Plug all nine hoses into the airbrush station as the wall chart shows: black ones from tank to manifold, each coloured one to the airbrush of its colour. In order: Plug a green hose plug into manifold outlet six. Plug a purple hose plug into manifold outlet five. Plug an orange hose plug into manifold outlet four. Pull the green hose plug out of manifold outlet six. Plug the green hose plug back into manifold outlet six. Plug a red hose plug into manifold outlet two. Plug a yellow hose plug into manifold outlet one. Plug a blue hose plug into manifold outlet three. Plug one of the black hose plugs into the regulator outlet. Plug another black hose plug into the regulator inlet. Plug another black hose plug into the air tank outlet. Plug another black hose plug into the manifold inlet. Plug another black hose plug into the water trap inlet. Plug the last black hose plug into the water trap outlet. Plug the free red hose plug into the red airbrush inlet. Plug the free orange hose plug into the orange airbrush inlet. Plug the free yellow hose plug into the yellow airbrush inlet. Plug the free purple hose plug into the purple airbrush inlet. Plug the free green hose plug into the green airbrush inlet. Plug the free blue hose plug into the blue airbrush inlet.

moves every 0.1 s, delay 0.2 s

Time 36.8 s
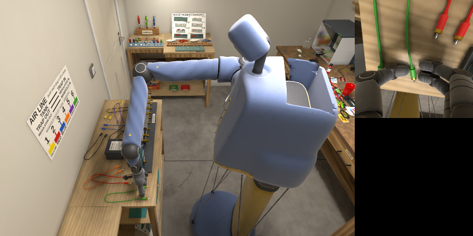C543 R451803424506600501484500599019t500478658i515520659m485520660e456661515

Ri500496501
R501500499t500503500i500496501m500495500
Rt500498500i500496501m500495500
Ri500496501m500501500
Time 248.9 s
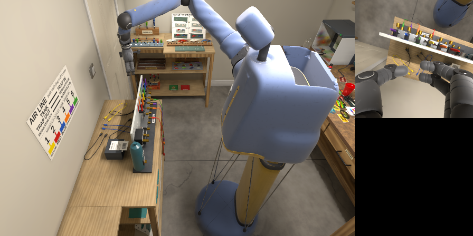C543 R420702582500600500528500404023t500476659i515522660m485522660e514597635

B492454534
B492452536
B491451536
B491449537
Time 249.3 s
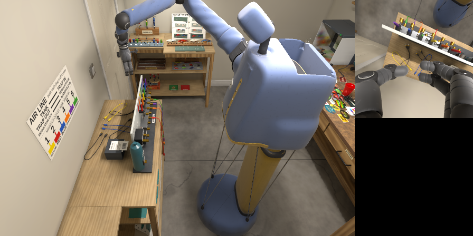C543 R416702582500600500537500407023t500476659i515522660m485522660e505597643

B491449538
B491448539
B491447540
B491446540
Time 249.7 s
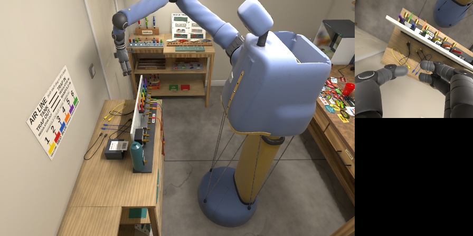C543 R412702581500600500547500411023t500476659i515522660m485522660e493597651

B491446540
B490446540
B490446539
B491447539
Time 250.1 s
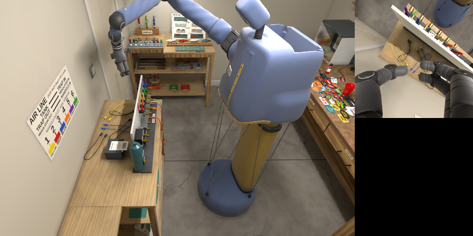C543 R407702579500600500555500417023t500476659i515522660m485522660e479597658

B491448539
B491447539
B491448538
B492450537
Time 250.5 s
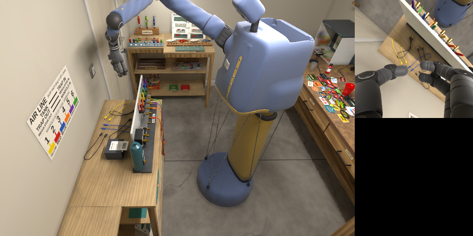C543 R403702577500600500566500425023t500476659i515522660m485522660e465597664

B492451537
B491452536
B491454534
B492455533
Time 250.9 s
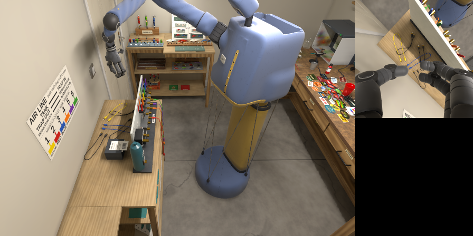C543 R399702575500600500573500431023t500476659i515522660m485522660e451597668

B493457532
B493459530
B493462528
B493464527
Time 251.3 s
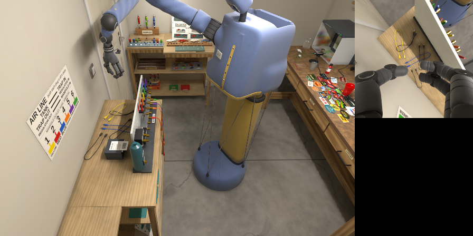C543 R395702572500600500580500440023t500476659i515522660m485522660e439597670

B494466525
B494469523
B494471522
B495474520
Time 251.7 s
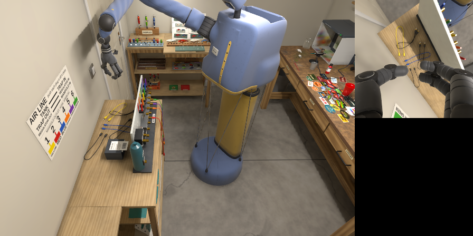C543 R393702570500600500584500446023t500476659i515522660m485522660e428597671

B496477517
B496480514
B497483512
B498486510
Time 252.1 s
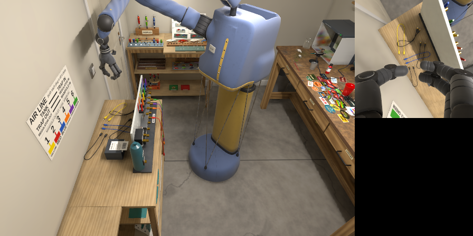C543 R391702568500600500587500451023t500476659i515522660m485522660e421597670

B498490508
B498493506
B499496503
hold
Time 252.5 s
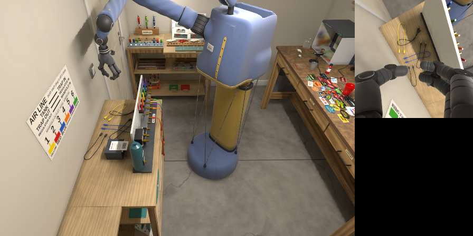C543 R390702567500600500589500454023t500476659i515522660m485522660e417597670

hold
R499508500
R496520499
R492534499499500501500
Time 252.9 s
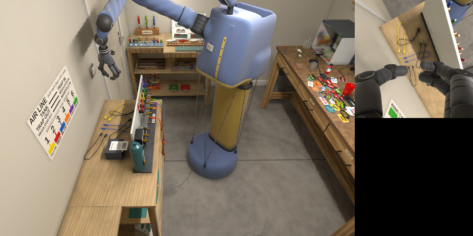C543 R390702567500600500589500455023t500476659i515522660m485522660e416597671

R489544498e490524497
R487552498498500501500e489528495
R486556497498500501500e488532494
R486557498498500501500e488535494
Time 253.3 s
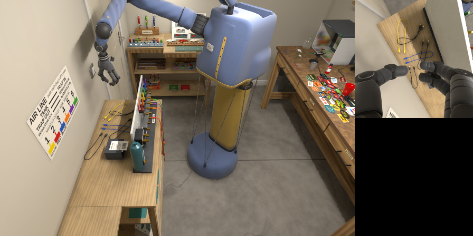C543 R386716566499600499589500455023t500476659i515522660m485522660e413604669

R486558498498500502500e489535493
R486558498497500502500e490536493
R486557498e491536492
R486557498498500502500e492536490
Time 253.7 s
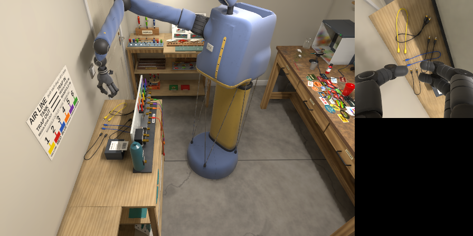C543 R380740564499600497589500455023t500476659i515522660m485522660e409616665

R486557497498500502500e493536489
R487557498497500502500e493539489
R488553498
R491546498498500502500e495543497
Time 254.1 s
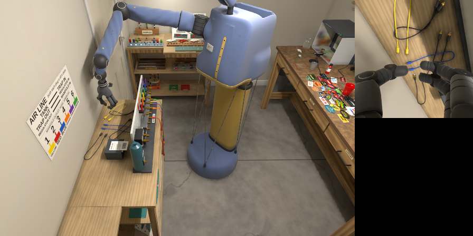C543 R373765563498600495589500455023t500476659i515522660m485522660e406630660

R494537498498500502500e497539498
R497526500e498527500
R500517500
R501506499
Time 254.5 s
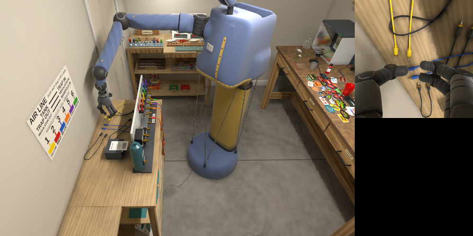C543 R368786562497600493589500454023t500476659i515522660m485522660e404646658

hold
hold
hold
hold
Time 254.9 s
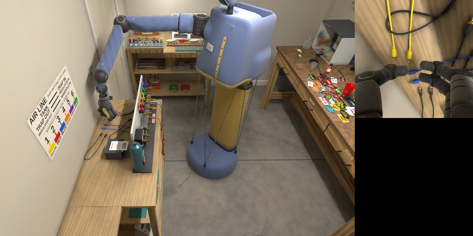C543 R368790562496600492589500455023t500476659i515522660m485522660e404649657

hold
R501499500
R500499499
hold
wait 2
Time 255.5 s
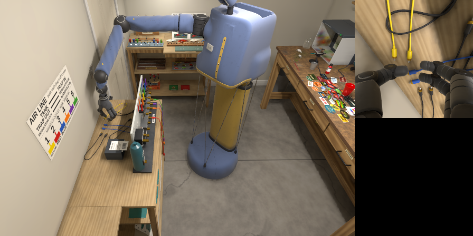C543 R368791562496600492589500455023t500476659i515522660m485522660e404649657

R503503506500501500500t500501500i500499500m500499500
R503509512500502500500t500505498i500497499m500496499
R503512516500503501500t500502499i500499499m500498499
R502512515500503501500t500505497i500496498m500496498
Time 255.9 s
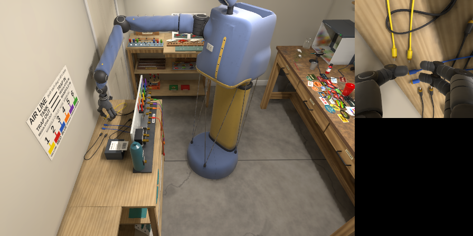C543 R368791562496600492589500454023t500476658i515522660m485522660e404650658

R502511512500502500500t500499501i500500501m500501501
R502511508500501500500
R502509504
R503507502
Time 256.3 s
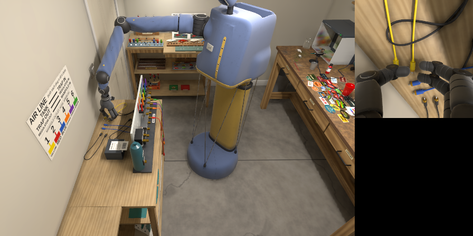C543 R368797568496600493587500451016t500480657i515519658m485519659e403653662

R506503498500501500500
R510499494500502500500
R513499491500503500500
R513499490500503500500e500502490
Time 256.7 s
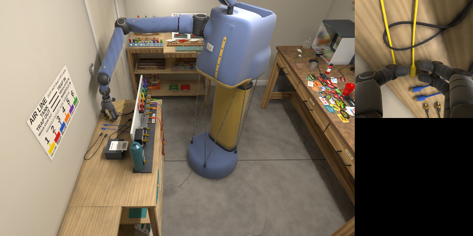C543 R369800569495600493587500450019t500478658i515520660m485520660e403655662

R510498493
R504498498
R499500502
R497502503
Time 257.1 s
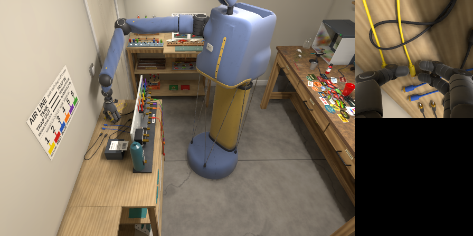C543 R373801566495600493585500447020t500478658i515520660m485520660e403655660

R498503502
R500504501
hold
hold
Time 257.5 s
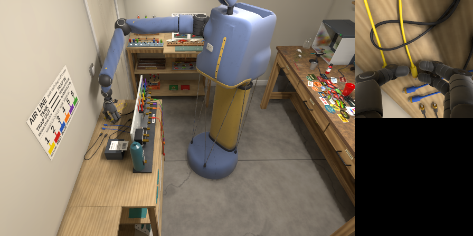C543 R372802567495600493585500447020t500478658i515520660m485520660e403656660

hold
Ri500501502
R502500501
R503500503
R504499504
Ri500502502
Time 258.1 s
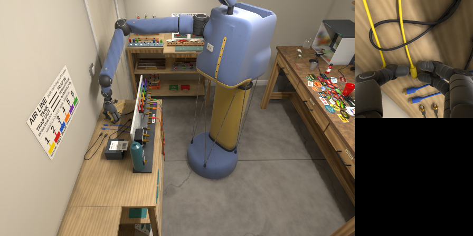C543 R372802567495600493585500447019t500478658i515520659m485520660e403656660

hold
Ri500503502
hold
Rt500505500i500496501m500495500
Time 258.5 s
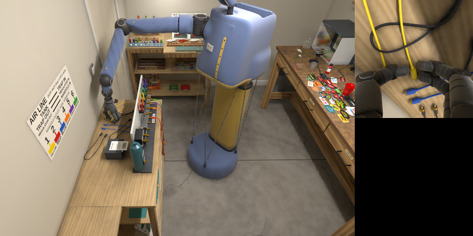C543 R373802568495600493585500447019t500478658i515520659m485520660e403656661

hold
Rm500495500
Rt500499500i500495500m500499499
R501500500i500495500
hold
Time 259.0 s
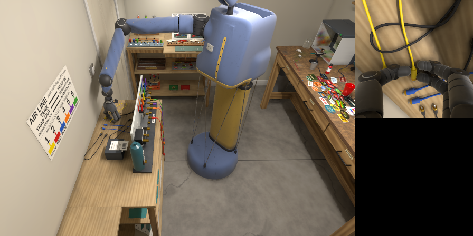C543 R373802568495600493585500447011t500482658i515516660m485516661e403656661

Rt500499500i500496501
Ri500496501
Ri500496501
Rt500501500i500501500
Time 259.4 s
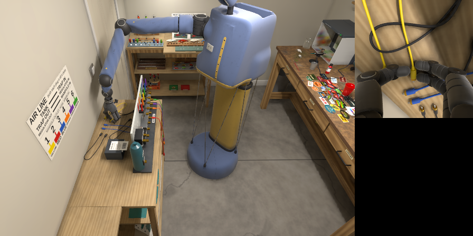C543 R373802568495600493585500447011t500480658i515511659m485516660e403656661

Rt500508497i500496498m500495498
Rt500515492i500492495m500489495
Rt500518490i500487493m500485493
Rt500516491i500487493
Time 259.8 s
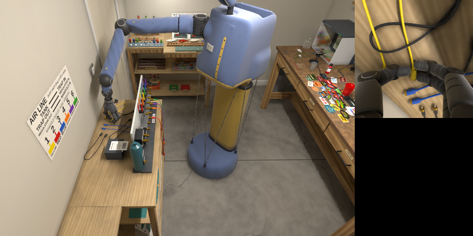C543 R373803568495600493585500447006t500483658i515509659m485515659e403656661

Rt500514492
Rt500512494i500490495m500490496
R501498500t500513492i500489494m500488494
R501495500t500515491i500487493m500487493
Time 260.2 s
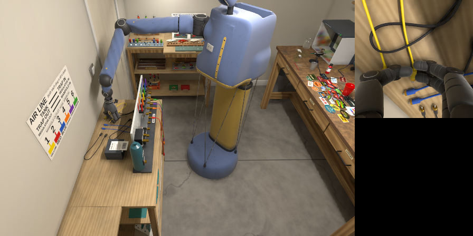C543 R373802568495600493585500447002t500486657i515508659m485513659e403656661

R501491500m500487493
R502488500t500512493i500490494m500489495
R502485500t500512494i500490495
R502483500
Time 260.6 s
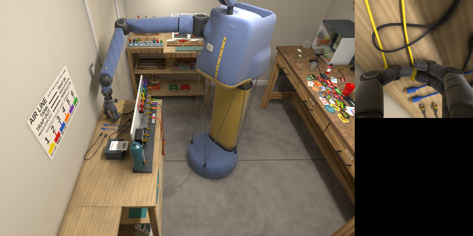C543 R372801568495600493585500447002t500486657i515508659m485513659e403656662

R501486499
R501492500
hold
hold
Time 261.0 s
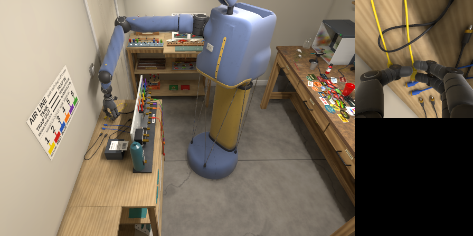C543 R373795568495600493585500447002t500486658i515508660m485513660e403653663

hold
hold
R502487500e500494500
R501474500500501500500e500486504
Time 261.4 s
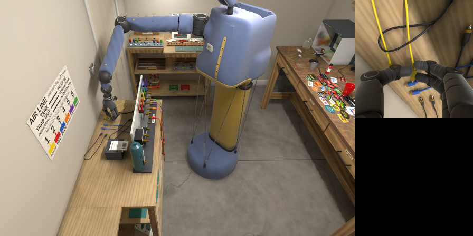C543 R373795568495600493585500447002t500486658i515508660m485513660e403653663

R500458501500504500500t500513492i500488493m500488494e501480508
R500447503500507500500t500512493m500489495e502476512
R498436505500511500500t500513492m500488494e503473514
R495428506500515500500t500515491i500487492m500487493e504470515
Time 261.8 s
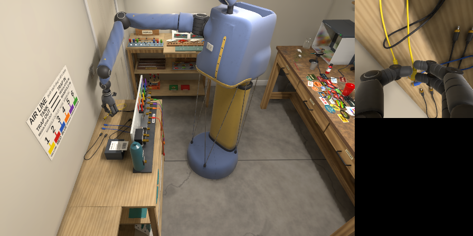C543 R372783568495600492583500444002t500486658i515508660m485513660e403646666

R495425509501517500500t500517489i500485491m500485492e505470514
R496427510501516499500e506470512
R495426509501516499500t500518489e507469511
R496426509501516499500i500485491m500484492e507471508
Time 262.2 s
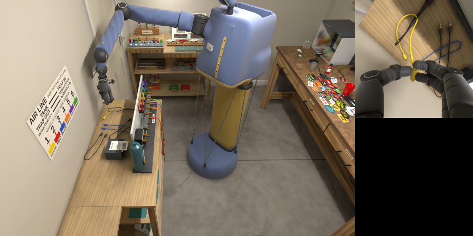C543 R370754572493599493569500428002t500486658i515507660m485513660e405634675

R497425508501517500500e508470507
R498426508500517502500e508472506
R499431506500515503500e508475506
R500438505500513503500e508476503
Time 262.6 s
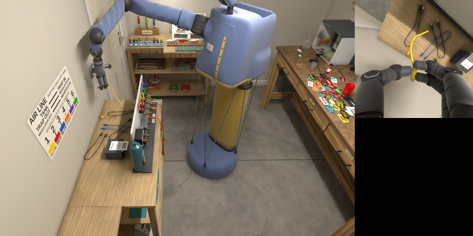C543 R368724576491599494550499414001t500486659i515507660m485513661e408620681

R501451503500510503500e509473500
R501464501500508503500e510472498
R501475501500506502500t500517489e509475496
R502481501500504501500t500514491i500488493m500487493e509476496
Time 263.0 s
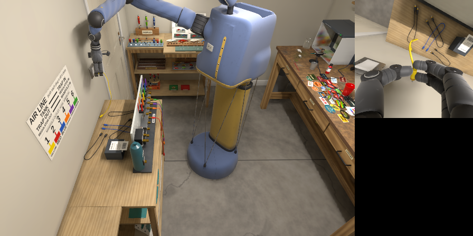C543 R367703578486599494536499407001t500486659i515507660m485513661e412609685

R502483501500503501500t500513492e510476495
R502483501500503501500e510477495
R501483501500503501500e506486497
R502482501500503502500e503492498
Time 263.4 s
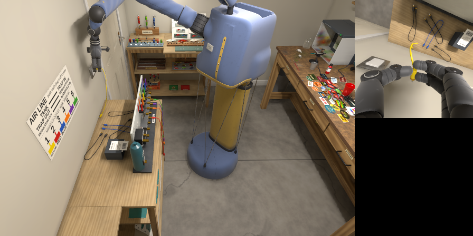C543 R367694578484599495529500404001t500486659i515507661m485513661e417597684

R502480501500504502500e503494499
R502474501500506502500e505491499
R502460501500509503500e512477496
R502447502500511504500e519465494
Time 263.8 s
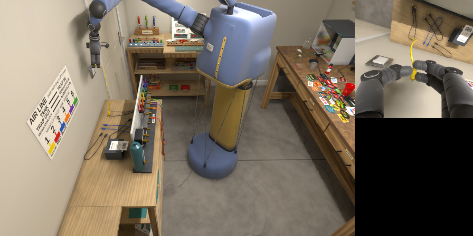C543 R367688579482598495525500403001t500486659i515507661m485513661e420591684

R503434503500512505500t500514491e522463493
R504428503500512506500t500516490i500486492m500486492e521467492
R504426502500508506500t500518488i500485490m500484491e522467490
R502425500501503506500i500484490e528462488
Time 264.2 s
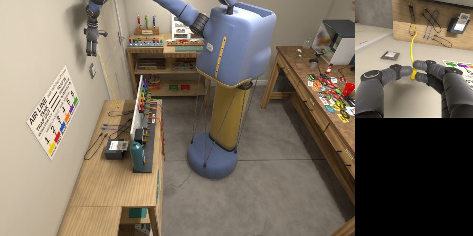C543 R367663580475597497508500400001t500486659i515507661m485513661e427578683

R502426499501501506500e533459486
R503426499501501506500e536458486
R504429499501500506500t500517489i500486492m500485492e535462486
R504434500501500506500t500514491i500488493m500487493e532468485
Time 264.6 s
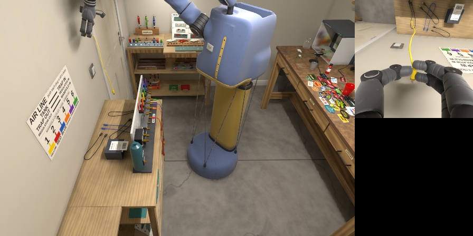C543 R367633580467594498503499400001t500486659i515506660m485513661e439562680

R503445500501500505500i500489493e527476485
R502456500500500504500e522481487
R501467499500500503500t500515491i500488493e516487490
R502477500500500503500t500514491e510491492
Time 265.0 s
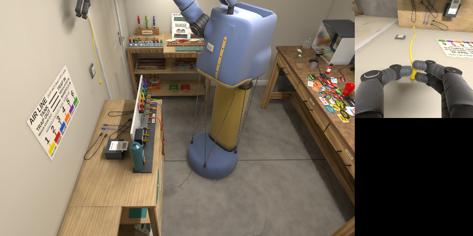C543 R368608581460592499503500400001t500486659i515506660m485513661e454547675

R502488500e503497496
hold
hold
hold
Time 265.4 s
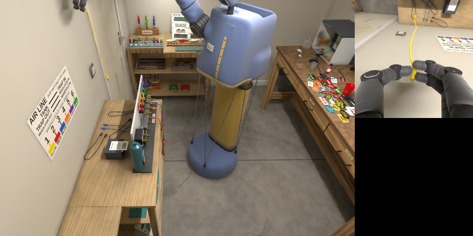C543 R367600581458591498503500400001t500486659i515506661m485513661e460543673

hold
hold
R504498499t500515491
Rt500514491
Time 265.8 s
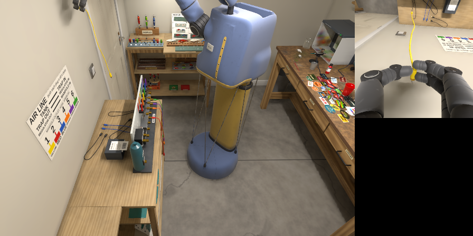C543 R367600581458591498503500400001t500486659i515506661m485513661e460542673

R503499500
hold
hold
hold
